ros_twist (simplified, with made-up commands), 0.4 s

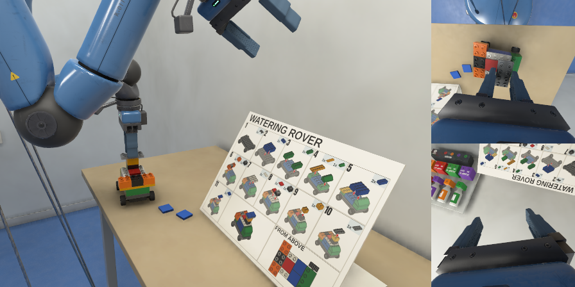R 550 -249 457, 81 -6 -58, -25 86 -44, 94. L 321 116 135, 0 -1 -100, -10 100 -1, 33. Base. Camera 293 -762 449, 29 90 -32, 95 -30 3

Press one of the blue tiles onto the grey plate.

right_twist: {linear: {x: 0.000, y: 0.000, z: 0.000}, angular: {x: 0.00, y: 0.00, z: 0.00}}
right_gripper: {position: 0.094}
left_twist: {linear: {x: 0.011, y: -0.016, z: 0.026}, angular: {x: 0.00, y: 0.00, z: 0.02}}
left_gripper: {position: 0.042}
cmd_vel: {linear: {x: 0.000, y: 0.000}, angular: {z: 0.000}}
